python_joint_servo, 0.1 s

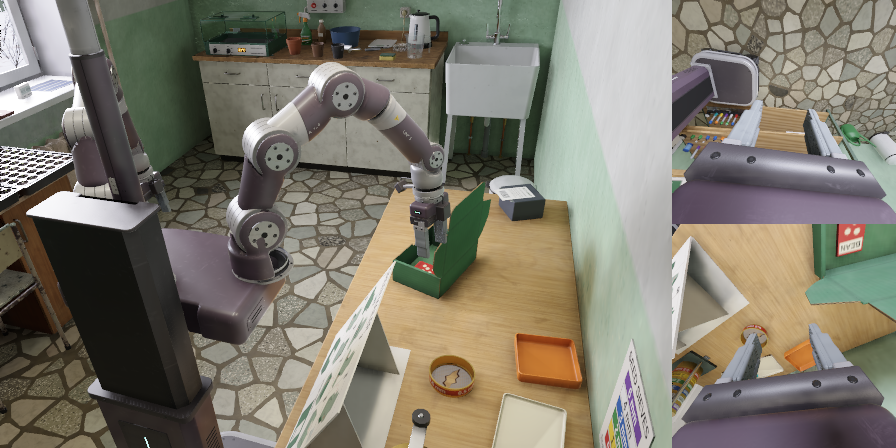R joints 48 18 27 93 -11 39 72, 310 -507 246, -5 -12 -99, 93 -37 0, 67. L joints 29 24 28 104 19 26 -138, 382 329 170, 5 -14 -99, 100 -3 5, 59. Torso joints 787. Base. Camera -728 -649 947, 80 29 -52, 32 -95 -5
right.servo_j([0.841, 0.313, 0.478, 1.629, -0.192, 0.674, 1.254])
right.gripper.move(0.067)
left.servo_j([0.504, 0.423, 0.489, 1.812, 0.329, 0.460, -2.409])
left.gripper.move(0.059)
torso.move(0.787)
base.move(0.000, 0.000, 0.000)

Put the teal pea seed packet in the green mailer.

right.servo_j([0.979, 0.314, 0.495, 1.648, -0.207, 0.611, 1.086])
left.servo_j([0.504, 0.423, 0.489, 1.812, 0.328, 0.459, -2.407])
